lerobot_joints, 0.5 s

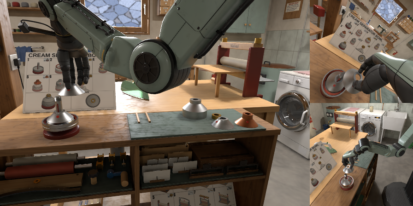R joints -22 32 87 -28 -94 43, 720 162 1049, -1 0 -100, 86 -50 -1, 33, tips 30 37 149, 30 88 150, 5 91 150, -16 92 145. Torso joints 755. Camera -19 345 1199, 77 -56 -30, -58 -81 2
{"j1.pos": -21.5, "j2.pos": 32.3, "j3.pos": 87.0, "j4.pos": -28.3, "j5.pos": -94.2, "j6.pos": 43.1, "grip.pos": 29, "thumb_x.pos": 29.6, "thumb_y.pos": 37.4, "thumb_z.pos": 149.5, "index_x.pos": 29.7, "index_y.pos": 87.6, "index_z.pos": 150.3, "middle_x.pos": 5.1, "middle_y.pos": 91.2, "middle_z.pos": 150.0, "ring_x.pos": -16.0, "ring_y.pos": 91.7, "ring_z.pos": 145.5, "t1.pos": 755.0}

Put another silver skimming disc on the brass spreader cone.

{"j1.pos": -24.6, "j2.pos": 36.3, "j3.pos": 75.3, "j4.pos": -29.9, "j5.pos": -88.6, "j6.pos": 49.8, "grip.pos": 16, "thumb_x.pos": 30.5, "thumb_y.pos": 48.6, "thumb_z.pos": 146.6, "index_x.pos": 28.9, "index_y.pos": 77.7, "index_z.pos": 148.4, "middle_x.pos": 5.1, "middle_y.pos": 90.8, "middle_z.pos": 150.5, "ring_x.pos": -16.0, "ring_y.pos": 91.9, "ring_z.pos": 145.4, "t1.pos": 755.0}
